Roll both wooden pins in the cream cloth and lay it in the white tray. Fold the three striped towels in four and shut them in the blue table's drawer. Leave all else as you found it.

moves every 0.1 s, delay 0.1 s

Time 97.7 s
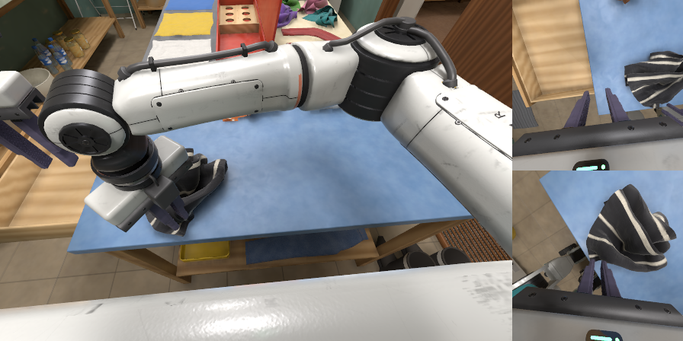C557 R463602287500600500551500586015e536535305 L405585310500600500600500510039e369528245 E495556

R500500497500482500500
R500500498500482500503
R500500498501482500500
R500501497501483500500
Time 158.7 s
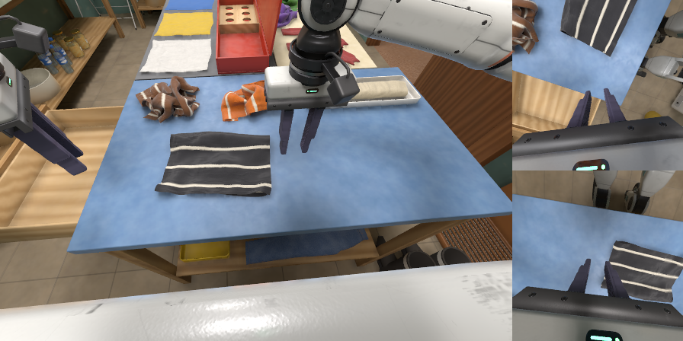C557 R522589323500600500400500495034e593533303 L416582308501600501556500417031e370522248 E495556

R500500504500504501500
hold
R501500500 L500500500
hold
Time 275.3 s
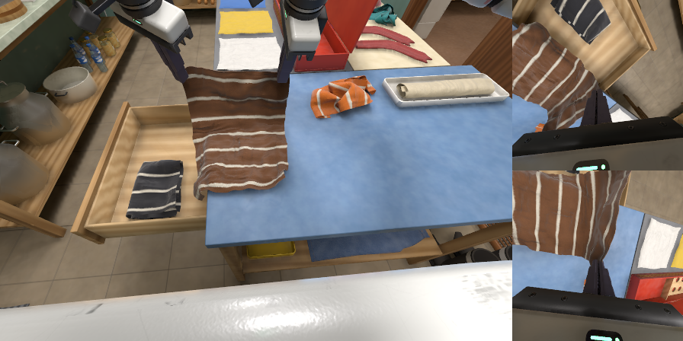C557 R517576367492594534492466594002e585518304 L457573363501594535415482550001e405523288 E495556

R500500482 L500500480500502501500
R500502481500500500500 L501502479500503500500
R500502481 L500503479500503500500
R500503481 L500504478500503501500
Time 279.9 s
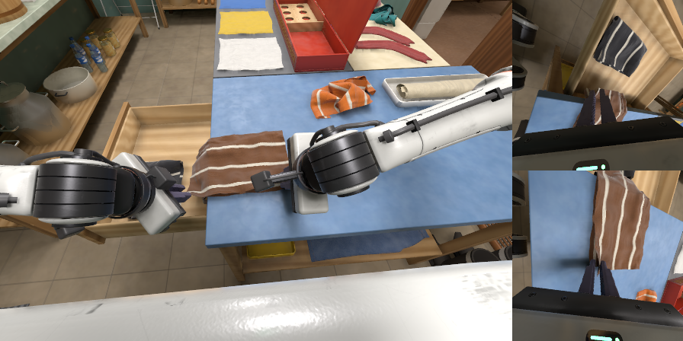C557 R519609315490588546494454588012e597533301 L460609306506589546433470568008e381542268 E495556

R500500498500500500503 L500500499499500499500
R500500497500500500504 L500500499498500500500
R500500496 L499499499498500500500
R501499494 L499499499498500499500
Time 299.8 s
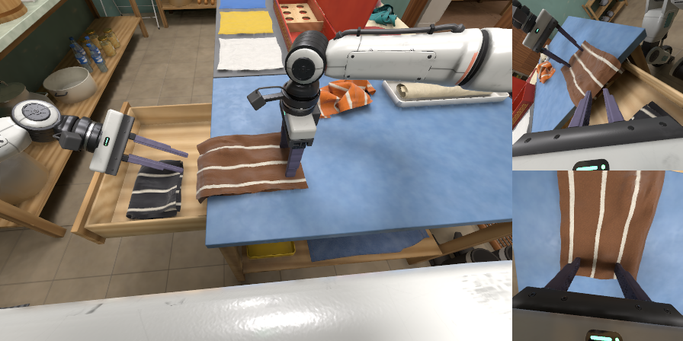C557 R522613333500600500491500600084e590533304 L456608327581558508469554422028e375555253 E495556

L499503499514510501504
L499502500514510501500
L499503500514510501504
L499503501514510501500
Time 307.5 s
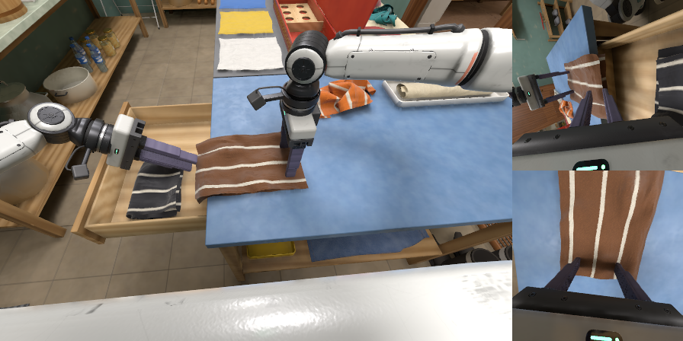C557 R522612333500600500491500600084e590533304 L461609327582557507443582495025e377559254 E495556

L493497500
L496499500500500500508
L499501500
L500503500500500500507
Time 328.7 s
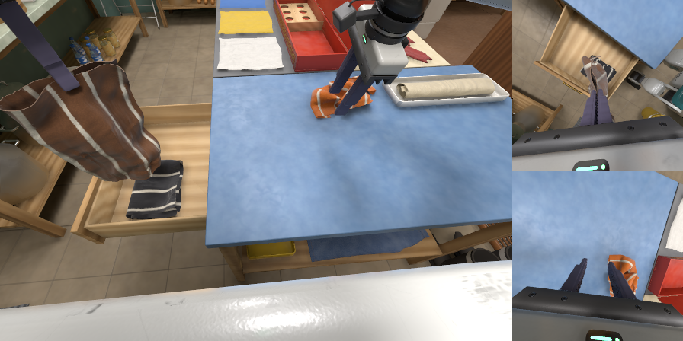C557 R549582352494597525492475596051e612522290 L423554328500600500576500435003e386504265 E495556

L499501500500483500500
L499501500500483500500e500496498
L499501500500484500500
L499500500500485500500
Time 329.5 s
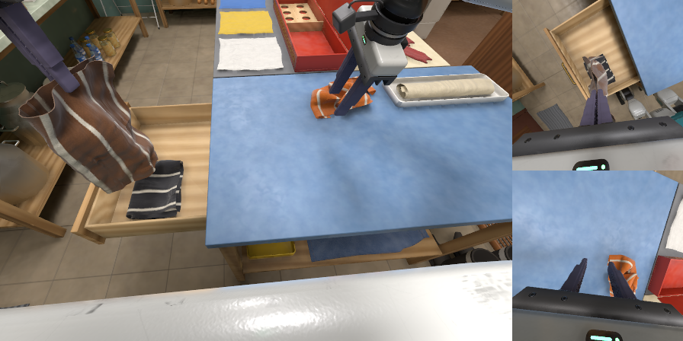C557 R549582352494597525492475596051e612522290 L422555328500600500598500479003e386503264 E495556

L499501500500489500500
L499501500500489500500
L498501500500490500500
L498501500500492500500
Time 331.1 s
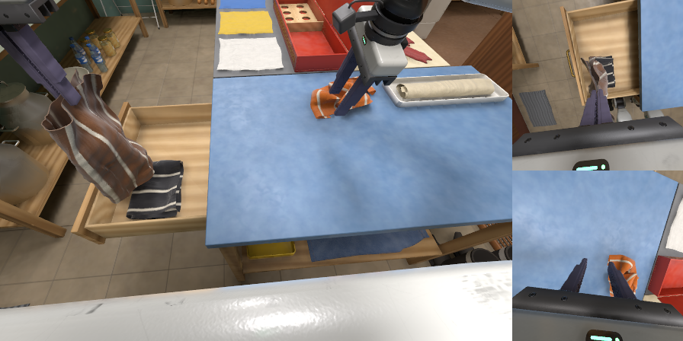C557 R549582352494597525492475596051e612522290 L419563327500600500600500509003e383505262 E495556

L497508500
L498507500
hold
hold
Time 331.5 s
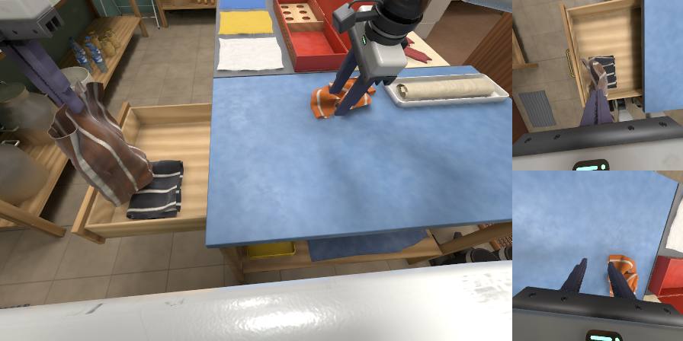C557 R549582352494597525492475596051e612522290 L417567327500600500600500509003e382507262 E495556

hold
hold
hold
hold
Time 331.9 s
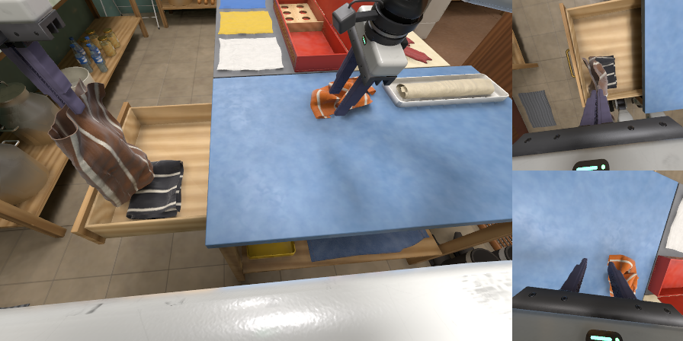C557 R549582352494597525492475596051e612522290 L417567327500600500600500509003e382507262 E495556

L500500500
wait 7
L501502500
L502504500
L503506500
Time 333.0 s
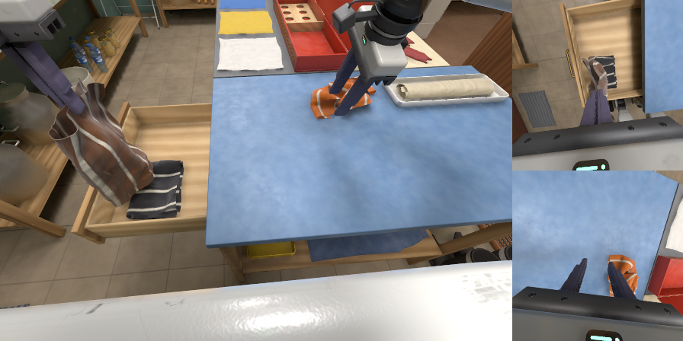C557 R549582352494597525492475596051e612522290 L418567327500600500600500509003e382508262 E495556

L504508500
L505509501
L505509501
L505508501e502499501
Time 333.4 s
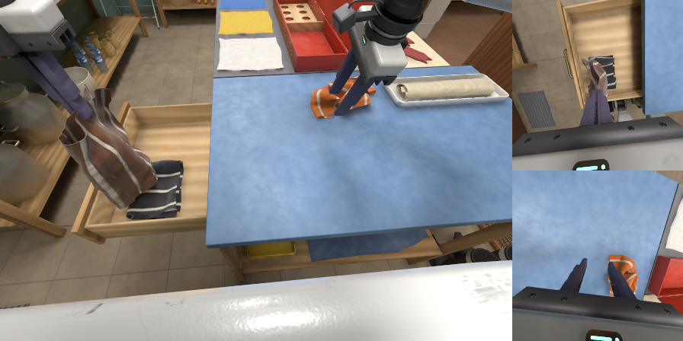C557 R549582352494597525492475596051e612522290 L419571327500600500600500509003e382509263 E495556

L506508500
L507507501
L507508501
L507508501
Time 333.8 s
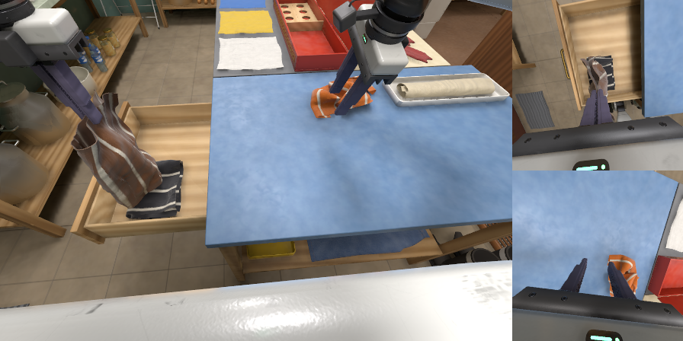C557 R549582352494597525492475596051e612522290 L422574327500600500600500509003e383508264 E495556

L508508500500499501500
L509508500500499502500
L509509501500500502500
L509509501
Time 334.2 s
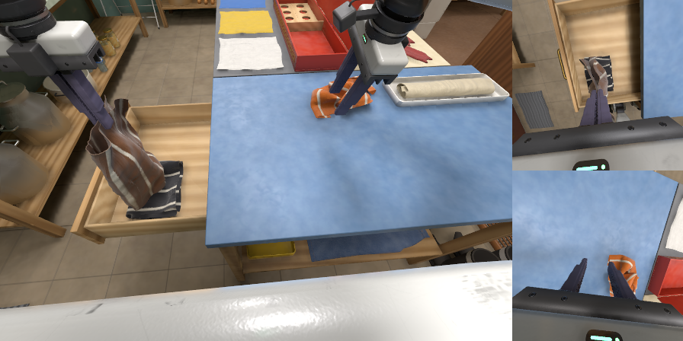C557 R549582352494597525492475596051e612522290 L425577328498600500600502510003e384509266 E495556

L510508501500500502500
L510508501
L510509501500500502500
L509509501500500502500
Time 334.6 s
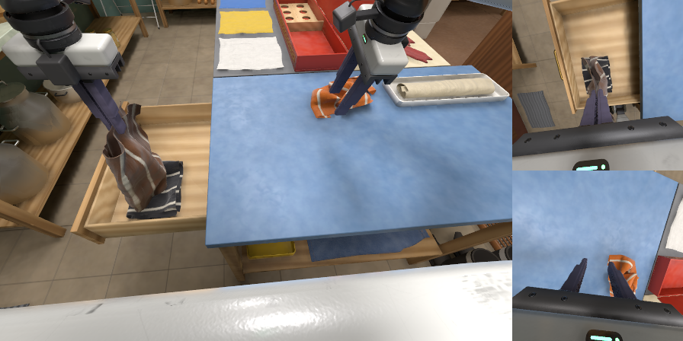C557 R549582352494597525492475596051e612522290 L430581328495600500599505509003e387509269 E495556

L510509501500500502500
L510509500
L510510500500500501500
L510510501500500502500e510498509
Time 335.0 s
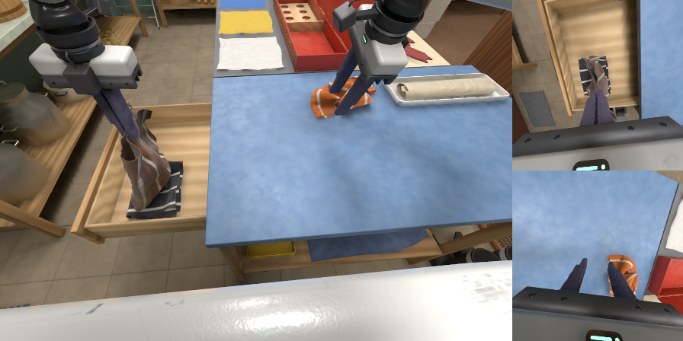C557 R549582352494597525492475596051e612522290 L434585328493600499599507509003e390510273 E495556

L510510501500500502500
L511510501500500502500
L511511501500500502500
L511511501500500502500
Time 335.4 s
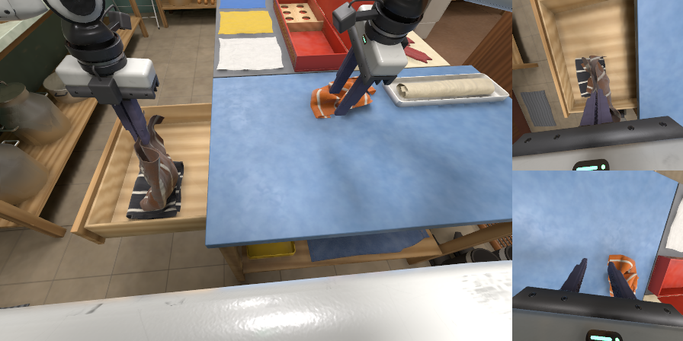C557 R549582352494597525492475596051e612522290 L439590329490599499599510509003e394510277 E495556

L511510501500500502500
L510510501
L510510501500500501500
L510510501
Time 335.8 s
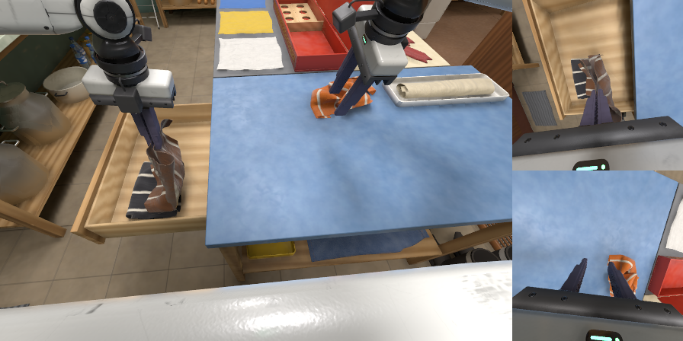C557 R549582352494597525492475596051e612522290 L444595329487599499599513509003e398511281 E495556

L510509501
L510508501
L510508501
L510508501
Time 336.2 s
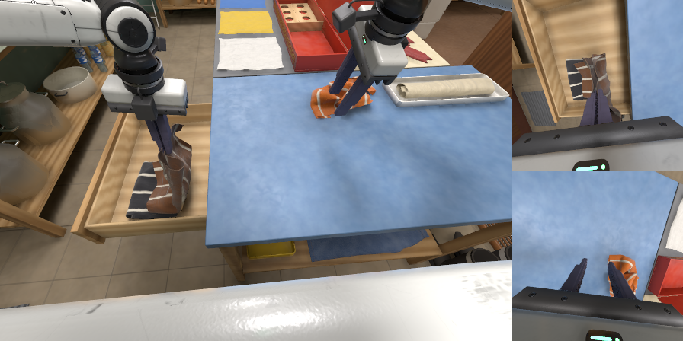C557 R549582352494597525492475596051e612522290 L448599330486599499599514509003e402513284 E495556

L510508501
L510508501e510500506
L509508501
L509507501
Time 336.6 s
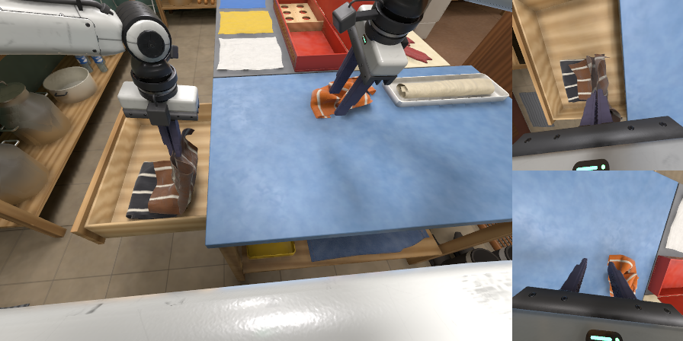C557 R549582352494597525492475596051e612522290 L453603330486599499599514509003e407515287 E495556

L509507500
L508506500
L507505501
L506504501
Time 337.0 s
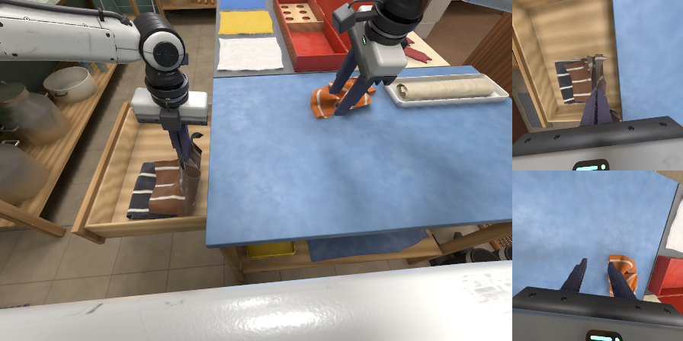C557 R549582352494597525492475596051e612522290 L456606330486599499599514509003e409516288 E495556

L504503500
L502502500
hold
hold
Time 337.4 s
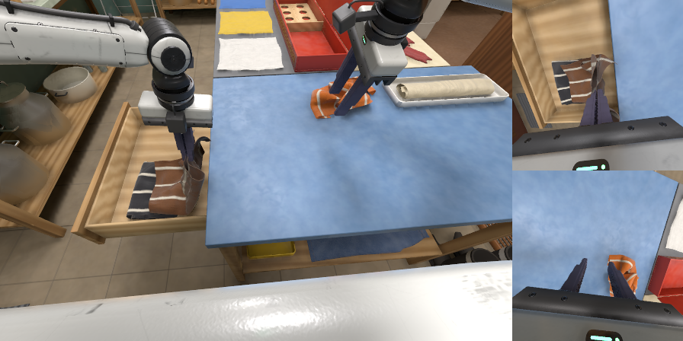C557 R549582352494597525492475596051e612522290 L458608331487599499599513509003e410517289 E495556

hold
hold
hold
L498501500
L497502500500500499500
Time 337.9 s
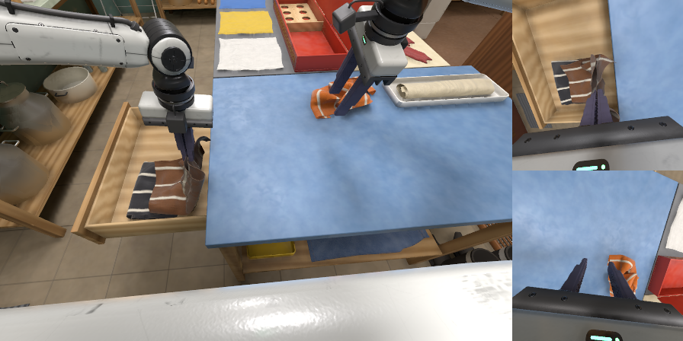C557 R549582352494597525492475596051e612522290 L458608331487599499599513509003e410517289 E495556

L495503500500500497500
L495504499500500497500
L494505499500500497500
L494505499500500496500
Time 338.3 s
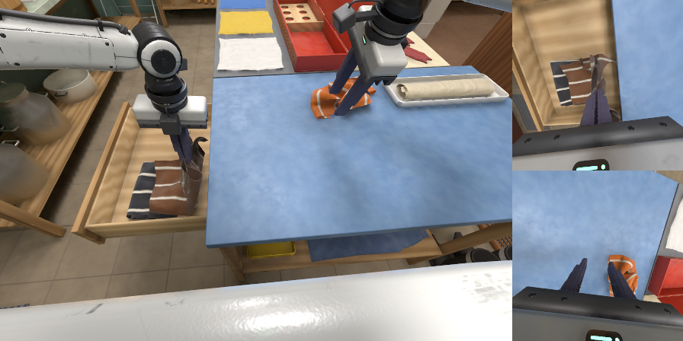C557 R549582352494597525492475596051e612522290 L456610330491600499599509509003e406518287 E495556

L493505499500500496500
L493505500501500496500
L493505500501500496500
L492505499500500496500
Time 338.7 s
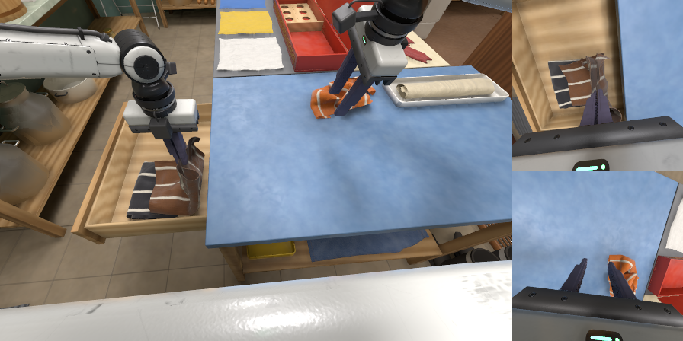C557 R549582352493597525492475596051e613522290 L453612330497600500600503509003e401520285 E495556

L492505499500499495500
L492505499500499495500
L491505499500500496500
L491506499501500496500
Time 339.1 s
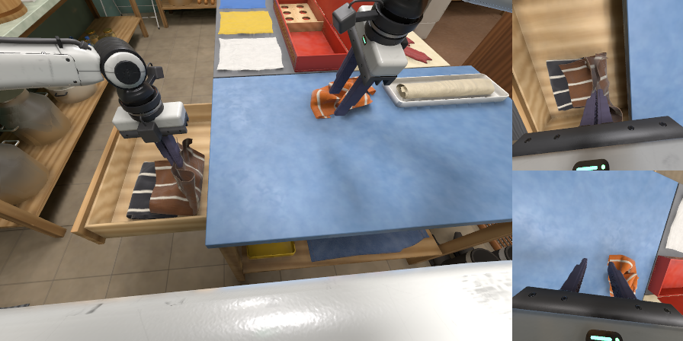C557 R549582352494597525492475596051e613522290 L449614330504600500599496509003e394523281 E495556

L491506499501500495500
L490506499500500495500
L489506499500500495500
L490506500501500495500
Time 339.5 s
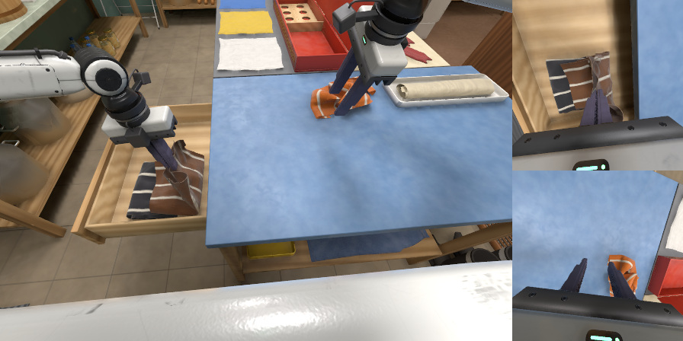C557 R549582352493597525492475596051e613522290 L445617329511599501599489509003e390525277 E495556

L491506500501500495500
L491506499500500496500e492503492
L491506499500500496500
L492506500500500496500
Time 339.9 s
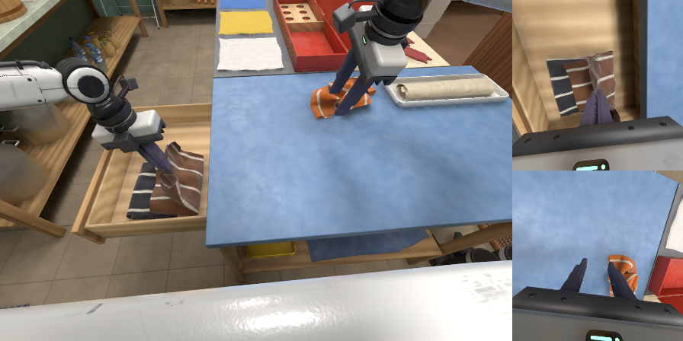C557 R549582352493597525492475596051e612522290 L440620329519598502598481509003e384528272 E495556

L493507500500500496500
L493508499501500496500
L493508499501500496500
L493508499500500496500
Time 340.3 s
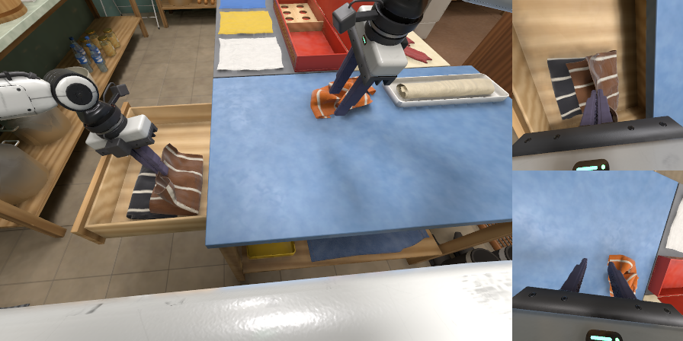C557 R549582352494597525492475596051e612522290 L437622329524597502597476509003e382531270 E495556

L493509500500500496500
L494509500501500496500
L494509499501500496500
L494509499500500496500
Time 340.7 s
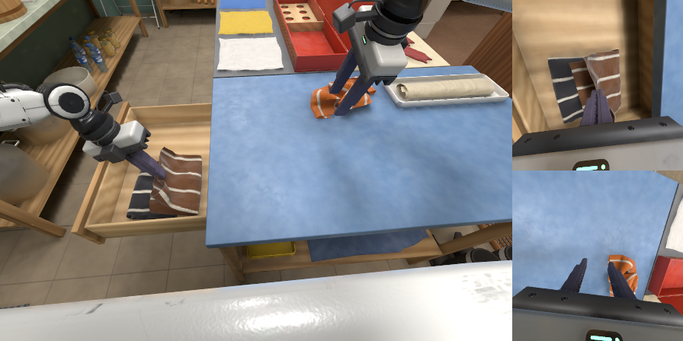C557 R549582352494597525492475596051e612522290 L434627328530595503595470508003e379535266 E495556

L495509500500500496500
L495508500500500497500
L495507499500499497500
L495506500
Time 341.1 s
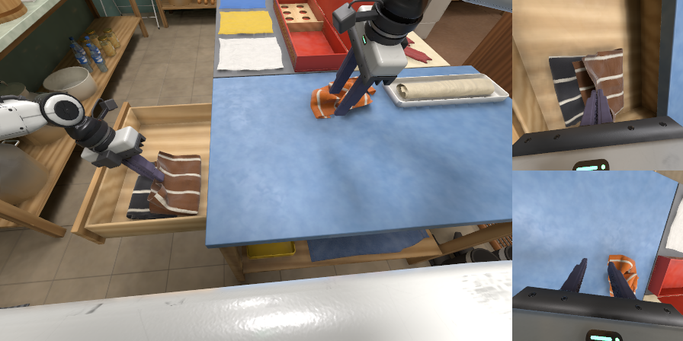C557 R549582352494597525492475596051e612522290 L432630328535594503593465509003e378537265 E495556

L497505500501500498500
L498504500
L499502500500500499500
hold
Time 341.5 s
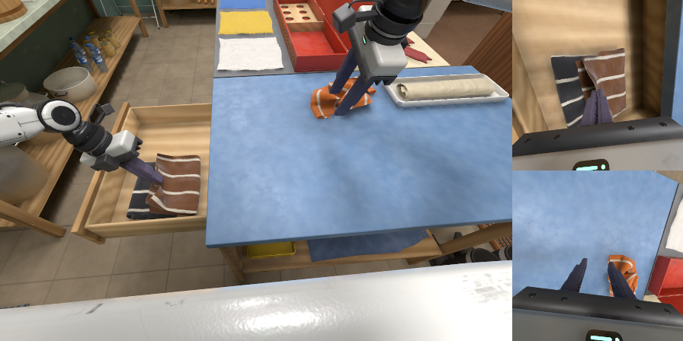C557 R549582352494597525492475596051e613522290 L431632328537593504592463509003e378539264 E495556

L500500500
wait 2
L500500500500500500510
L499500500500500500506
hold
L498500500500500500509
L498501499
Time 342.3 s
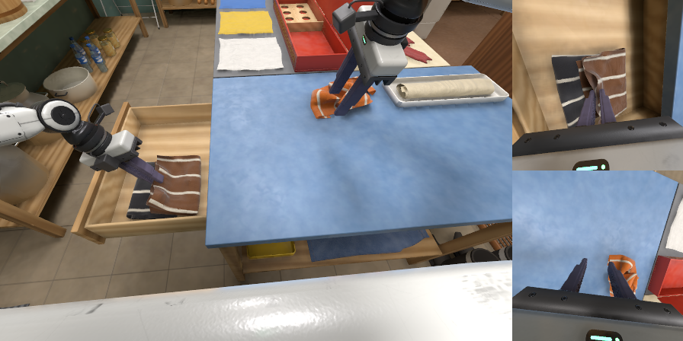C557 R549582352494597525492475596051e612522290 L431632328537593503592463509013e378539263 E495556

L498501499500500500508
L497500500
L497500500
L497500500500500499500
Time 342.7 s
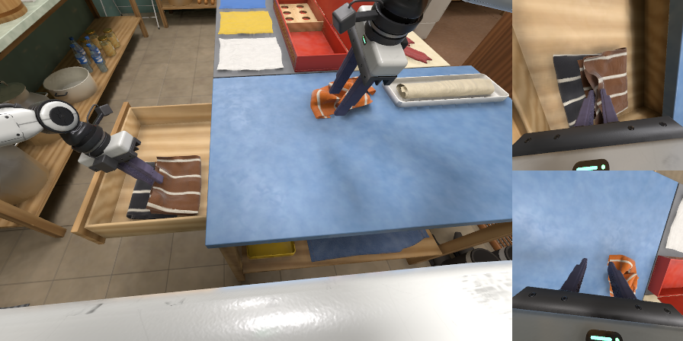C557 R549582352494597525492475596051e612522290 L429633328537593503592463509015e377539263 E495556

L496499500
L494499500500500499500
L494499499500500498500
L493499499500500497500
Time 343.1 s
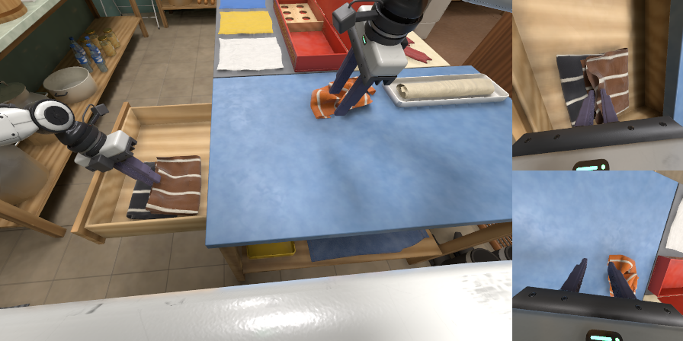C557 R549582352494597525492475596051e612522290 L427632328539592503592461509015e376540261 E495556

L492499499500500497500
L493499499500500498500
L494498500501500498500
L494498500
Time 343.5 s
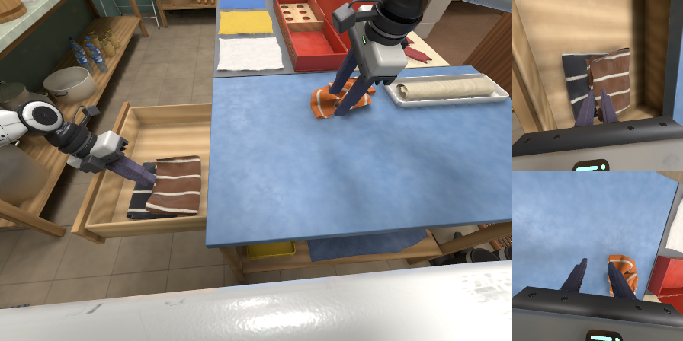C557 R549582352494597525492475596051e613522290 L424632328542591503590458509015e375540260 E495556

L495498499500500499504
L496496499
L497493500500500500507e499495499
L498489500e499492500
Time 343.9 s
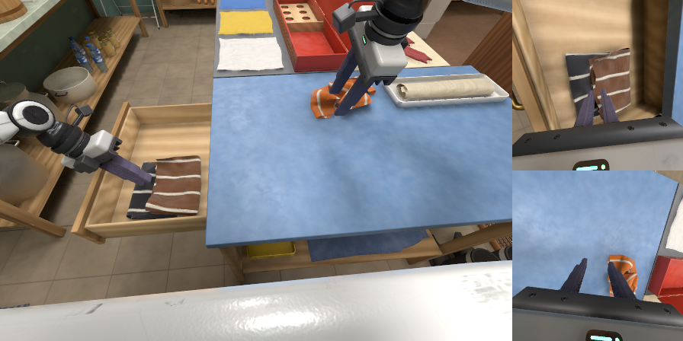C557 R549582352494597525492475596051e612522290 L422631327544590504590456508019e374540258 E495556

L498486500
L498483500
L498481500500500500505
L498480499
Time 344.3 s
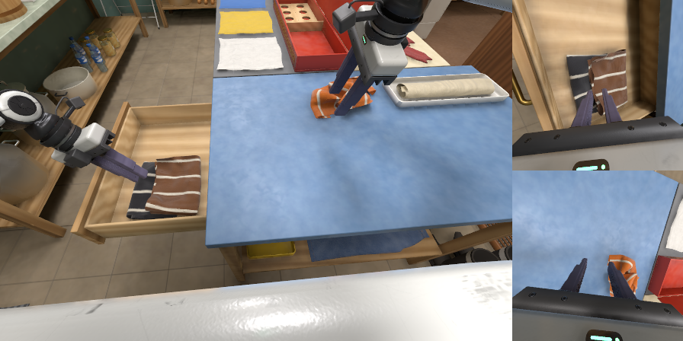C557 R549582352494597525492475596051e612522290 L421624327543590504590456508022e373537257 E495556

L498480500
L499481500
L500482500499500500505
L502483500500501500500
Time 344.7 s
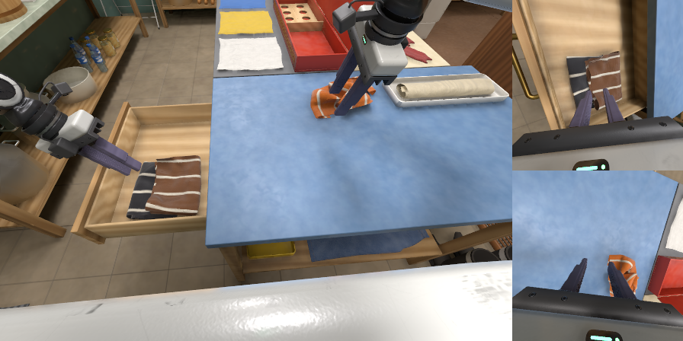C557 R549582352494597525492475596051e612522290 L420616327543590504590456508027e372534255 E495556

L504484500501503500500
L507484500503505500500
L510483500504506500504
L513483501506508500500
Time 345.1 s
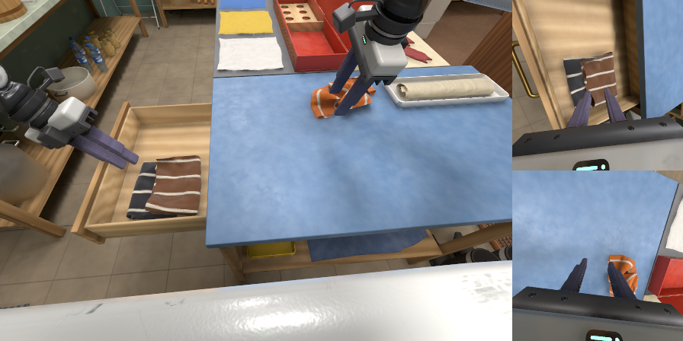C557 R549582352494597525492475596051e612522290 L423607327543590505590456502036e372532254 E495556

L515482501507509501500e500492499
L517482501507511501500e501491501
L520482501508512501504
L521483501509513501500
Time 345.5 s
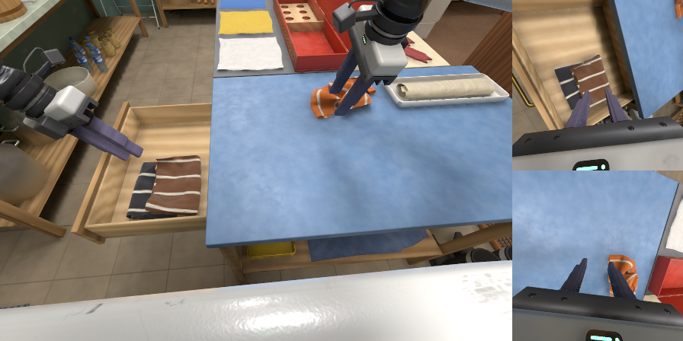C557 R549582352494597525492475596051e612522290 L429600328543590507590458487036e372529254 E495556

L521483500509513500500
L522483500509513500500
L522484501509514501504
L522485501509514501500
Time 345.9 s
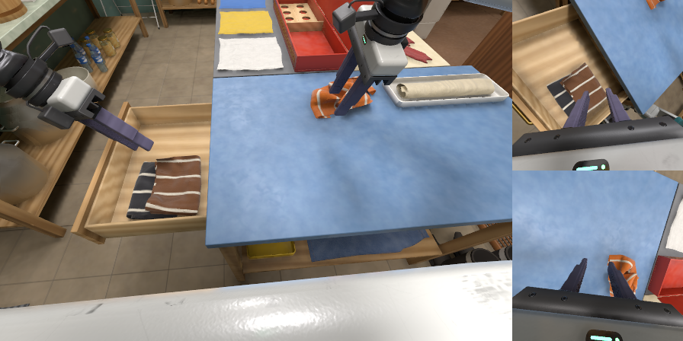C557 R549582352494597525492475596051e612522290 L438592328544589511585463464040e373528255 E495556

L522485501509513500500
L520486501509512500500
L518487501508511501504
L517489501507510501500e503493504
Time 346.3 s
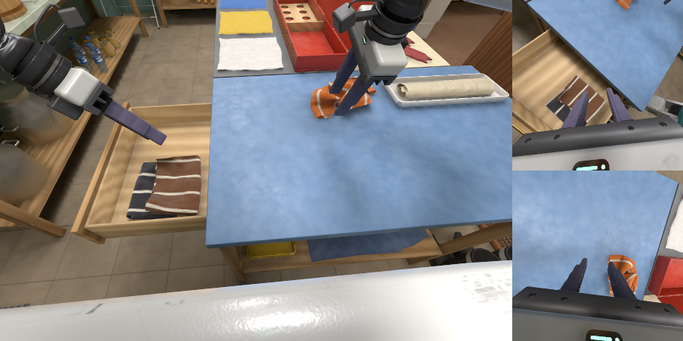C557 R549582352494597525492475596051e612522290 L448586328545588515576471442044e374526257 E495556

L515490500506509500500
L511492500505507500500
L509494500504505500500
L505497500502503500500
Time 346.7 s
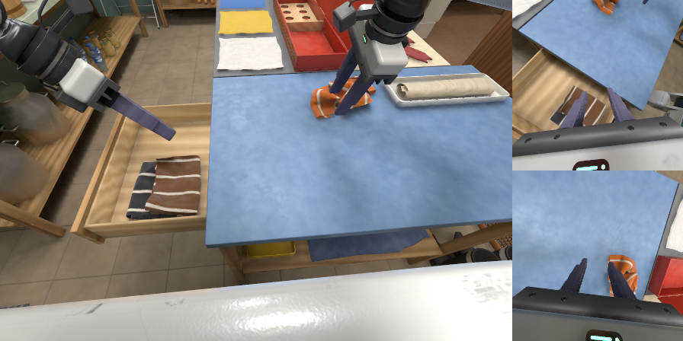C557 R549582352494597525492475596051e612522290 L454581329546587517568478430048e375524259 E495556

hold
hold
L500500500
hold
R500501501500503501500
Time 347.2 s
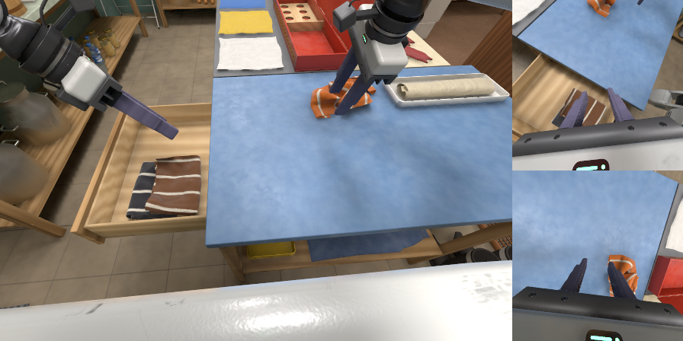C557 R549582352494597525492475596051e612522290 L455580329547587517566479428048e376524260 E495556

R500501502499506501500
R501501502499508501500
R500502502499509502497
R500502502499510502500
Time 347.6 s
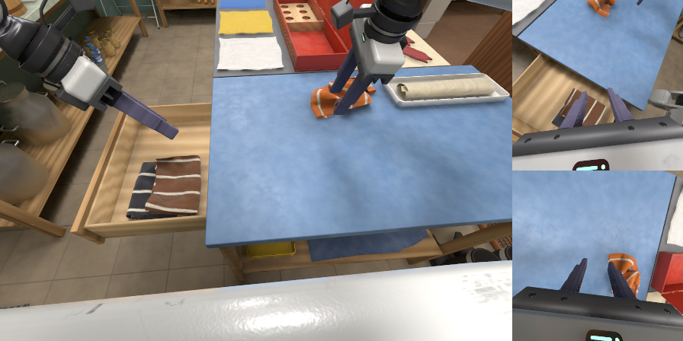C557 R549582353494597524502476597051e612522290 L455580329547587517566479428048e376524260 E495556

R500502503498510502500
R501502503498511503500
R501502503498512503500e498496501
R501501503498513503500
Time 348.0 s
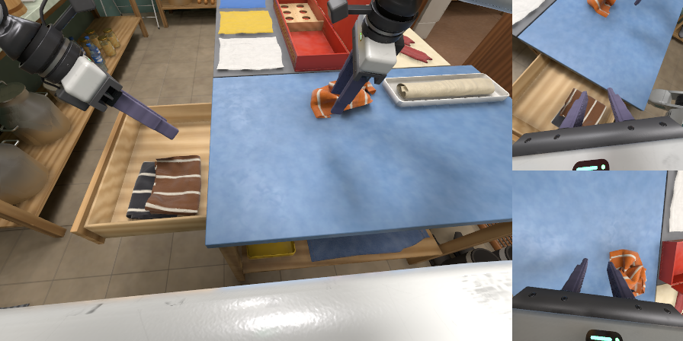C557 R549583354494597523516478596048e611523291 L455580329547587517566479428048e376524259 E495556

R500501504498514503500
R500503504498515503500
R500503504498515503500
R501503503498515503500
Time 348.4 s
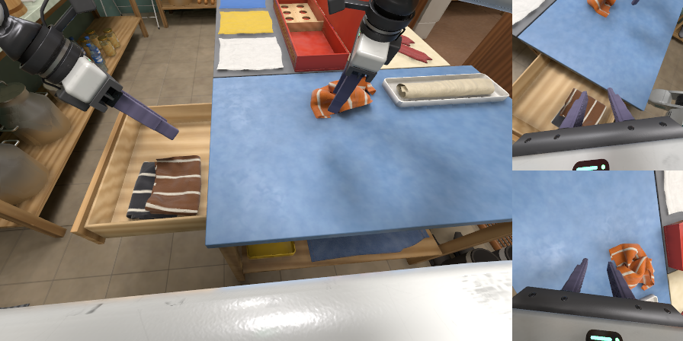C557 R549584356495598521540483590048e609522293 L455580329547587517566479428048e376524259 E495556

R501502504498515503500
R501502504498516503500
R500503504498516503497
R500503504498516503500
